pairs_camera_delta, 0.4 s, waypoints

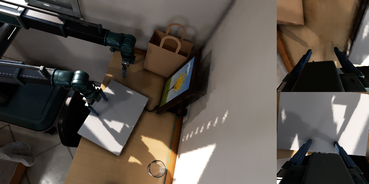R -193 75 982, 20 51 84, -45 81 -38, 80. L -68 -132 1095, -9 39 92, -25 88 -40, 80. Camera 993, 9 -39 -92

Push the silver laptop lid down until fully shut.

R: position x=+0 y=+2 z=+3 rotation rx=+1.4 ry=-2.7 rz=+1.3 | L: position x=+0 y=+0 z=+0 rotation rx=+0.0 ry=+0.1 rz=+0.0
